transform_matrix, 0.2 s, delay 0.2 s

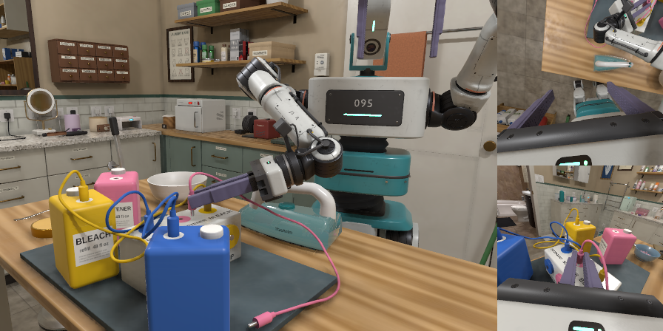R 625 -259 1017, 40 -86 -30, -91 -42 0, 15. L 366 72 1297, 0 0 -100, 0 -100 0, 128. Base. Camera 1211 70 1224, -91 -35 -21, -36 93 1
right matrix: 0.131 -0.907 0.401 0.625 -0.275 -0.422 -0.864 -0.259 0.952 0.003 -0.305 1.017; gripper: 0.015
left matrix: 1.000 0.001 0.000 0.366 0.001 -1.000 -0.001 0.072 0.000 0.001 -1.000 1.297; gripper: 0.128
base: 0.000 0.000 0.000

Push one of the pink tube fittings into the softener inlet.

right matrix: 0.132 -0.906 0.402 0.628 -0.269 -0.423 -0.865 -0.283 0.954 0.006 -0.300 1.013; gripper: 0.000
left matrix: 1.000 0.002 0.000 0.366 0.002 -1.000 -0.001 0.072 0.000 0.001 -1.000 1.297
